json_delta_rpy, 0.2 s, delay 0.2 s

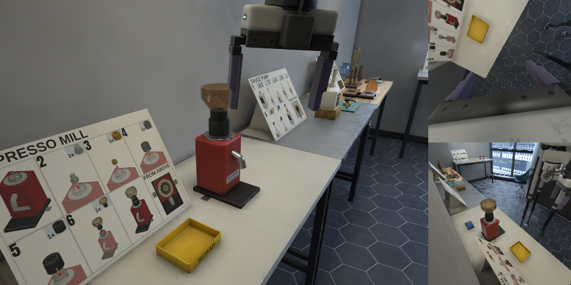R 618 189 374, 9 -2 -100, -84 -54 -7, 110. Camera 524 583 471, 41 -83 -38, -90 -44 -1

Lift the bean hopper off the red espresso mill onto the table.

{"arm": {"position": {"x": 29.4, "y": -37.1, "z": 3.2}, "rotation": {"roll": -1.0, "pitch": -1.3, "yaw": 5.9}}}
